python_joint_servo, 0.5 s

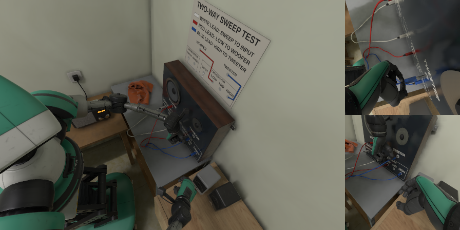R joints -48 147 21 103 -141 -16 -83, 504 -109 159, -13 36 -92, 82 57 11, 19, tips 15 30 124, 21 64 125, 4 64 125, -12 65 122, -28 67 109. L joints 61 28 -54 87 50 -96 168, 588 102 151, 50 -51 -70, 30 -66 69, 0, tips 17 -36 107, 19 -53 108, 7 -45 64, -10 -43 56, -22 -41 51. Torso joints 297. Base. Camera 368 -275 948, 21 58 -79, 97 -23 8
right.servo_j([-0.838, 2.566, 0.360, 1.805, -2.462, -0.277, -1.452])
right.gripper.move(0.019)
right.move_thumb(0.015, 0.030, 0.124)
right.move_index(0.021, 0.064, 0.125)
right.move_middle(0.004, 0.064, 0.125)
right.move_ring(-0.012, 0.065, 0.122)
right.move_little(-0.028, 0.067, 0.109)
left.servo_j([1.071, 0.482, -0.945, 1.517, 0.879, -1.673, 2.934])
left.gripper.move(0.000)
left.move_thumb(0.017, -0.036, 0.107)
left.move_index(0.019, -0.053, 0.108)
left.move_middle(0.007, -0.045, 0.064)
left.move_ring(-0.010, -0.043, 0.056)
left.move_little(-0.022, -0.041, 0.051)
torso.move(0.297)
base.move(0.000, 0.000, 0.000)

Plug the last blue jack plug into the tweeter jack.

right.servo_j([-0.841, 2.569, 0.360, 1.799, -2.461, -0.280, -1.450])
right.move_thumb(0.015, 0.029, 0.124)
right.move_middle(0.004, 0.063, 0.125)
left.servo_j([1.066, 0.497, -0.973, 1.549, 0.763, -1.598, 2.956])
left.move_thumb(0.018, -0.042, 0.104)
left.move_index(0.020, -0.048, 0.105)
left.move_middle(0.007, -0.044, 0.063)
left.move_ring(-0.010, -0.042, 0.056)
left.move_little(-0.021, -0.041, 0.051)
